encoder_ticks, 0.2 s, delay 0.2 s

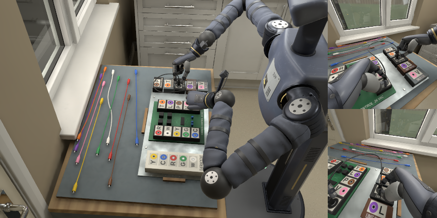R joints 87 78 -104 133 48 -35 85, 450 -187 68, 3 54 -84, 100 -1 2, 1, tips 15 39 124, 17 63 128, 6 45 62, -10 43 56, -22 41 51. L joints 60 32 -81 137 25 -73 104, 376 -58 74, -6 -57 -82, -99 16 -4, 2, tips 17 -37 124, 16 -61 128, 7 -46 63, -10 -43 56, -22 -42 51. Torso joints 631. Base. Camera 445 889 977, 5 -70 -71, -100 -8 1
3033,2935,866,3560,2595,1650,3019,1,15,39,124,17,63,128,6,45,62,-10,43,56,-22,41,51,2728,2416,1129,3608,2334,1222,3229,2,17,-37,124,16,-61,128,7,-46,63,-10,-43,56,-22,-42,51,631,0,0,2048

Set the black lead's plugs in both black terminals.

3040,2934,869,3558,2611,1645,3010,10,15,29,124,15,65,126,6,42,68,-10,40,60,-21,39,56,2732,2412,1132,3606,2341,1219,3228,12,16,-29,124,15,-65,126,7,-44,70,-10,-40,60,-21,-39,55,631,0,0,2048
